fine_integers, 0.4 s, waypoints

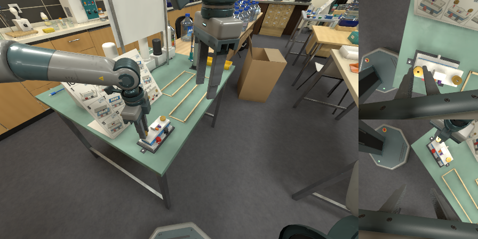R 467 -131 1118, 0 0 -100, 99 15 0, 68. L 511 86 890, 0 0 -100, 97 -25 0, 25. Base. Camera 135 -11 1333, 70 -9 -71, -13 -99 0
46656,-13076,111849,-20524,-23773,18,6832,51072,8601,89033,24802,19275,-66,2527,0,0,0

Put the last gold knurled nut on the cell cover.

46711,-13052,111822,-20523,-23775,36,6832,51632,8786,88698,24814,19323,-7,1625,15,20,1
